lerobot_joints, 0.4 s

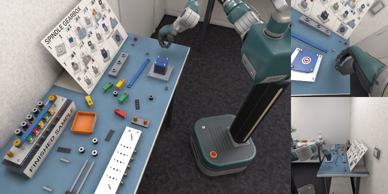R joints 129 61 -122 132 -108 94 -70, 442 -242 107, -2 1 -100, 71 -70 -2, 8, tips 15 36 124, 24 59 125, 6 58 125, -10 42 58, -22 41 52. Torso joints 602. Base. Camera 713 699 915, -11 -60 -79, -99 17 0
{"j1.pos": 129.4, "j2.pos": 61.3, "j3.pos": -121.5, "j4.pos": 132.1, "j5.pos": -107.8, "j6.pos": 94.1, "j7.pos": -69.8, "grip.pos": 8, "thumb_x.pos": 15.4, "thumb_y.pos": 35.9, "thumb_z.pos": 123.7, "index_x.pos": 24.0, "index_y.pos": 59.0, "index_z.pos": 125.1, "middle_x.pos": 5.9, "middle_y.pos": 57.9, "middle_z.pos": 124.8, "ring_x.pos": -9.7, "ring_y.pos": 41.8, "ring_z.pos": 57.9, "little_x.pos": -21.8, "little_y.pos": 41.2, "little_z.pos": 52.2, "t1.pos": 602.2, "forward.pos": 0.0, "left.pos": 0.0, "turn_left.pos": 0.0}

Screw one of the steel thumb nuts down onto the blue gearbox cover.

{"j1.pos": 128.9, "j2.pos": 62.5, "j3.pos": -118.2, "j4.pos": 129.3, "j5.pos": -108.2, "j6.pos": 76.2, "j7.pos": -99.9, "grip.pos": 0, "thumb_x.pos": 15.2, "thumb_y.pos": 41.0, "thumb_z.pos": 122.0, "index_x.pos": 22.8, "index_y.pos": 56.8, "index_z.pos": 124.1, "middle_x.pos": 5.8, "middle_y.pos": 55.6, "middle_z.pos": 123.6, "ring_x.pos": -9.8, "ring_y.pos": 41.9, "ring_z.pos": 57.8, "little_x.pos": -21.3, "little_y.pos": 40.8, "little_z.pos": 52.2, "t1.pos": 601.5, "forward.pos": 0.0, "left.pos": 0.0, "turn_left.pos": 0.0}
